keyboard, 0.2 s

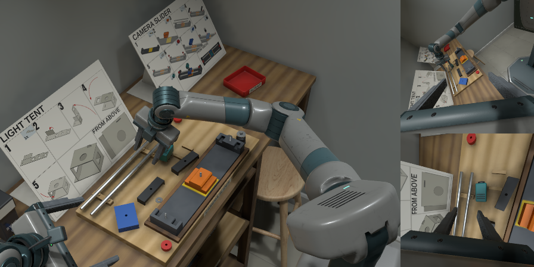R -161 1095 1037, -28 94 18, 80 34 -50, 60. L -211 830 569, 41 62 67, 55 41 -72, 128. Base. Camera 1983, 0 70 72, 100 0 0

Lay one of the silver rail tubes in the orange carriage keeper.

R> a5 f14 w3 x34
